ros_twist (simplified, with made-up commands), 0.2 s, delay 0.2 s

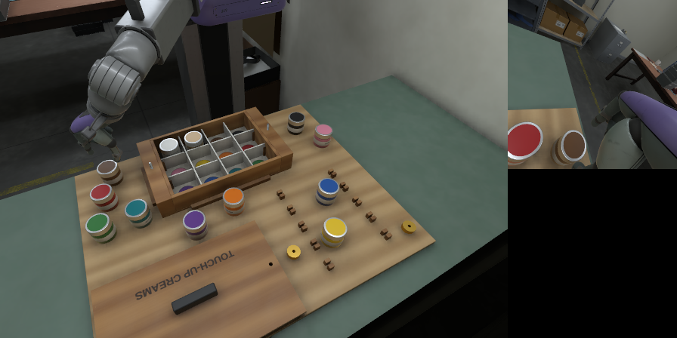R 484 -496 903, 0 0 -100, -71 -70 0, 33, tips 15 12 122, 15 84 123, 7 36 87, -9 31 77, -19 32 70. Base. Camera 1060 -397 1384, -59 30 -75, 45 89 0

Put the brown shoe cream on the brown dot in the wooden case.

twist: {linear: {x: 0.001, y: -0.001, z: -0.005}, angular: {x: 0.00, y: 0.00, z: 0.00}}
gripper: {position: 0.032}
thumb: {thumb_x: 0.000, thumb_y: 0.000, thumb_z: 0.000}
index: {index_x: 0.000, index_y: 0.000, index_z: 0.000}
middle: {middle_x: 0.000, middle_y: 0.000, middle_z: 0.000}
ring: {ring_x: 0.000, ring_y: 0.000, ring_z: 0.000}
little: {little_x: 0.000, little_y: 0.000, little_z: 0.000}
cmd_vel: {linear: {x: 0.000, y: 0.000}, angular: {z: 0.00}}
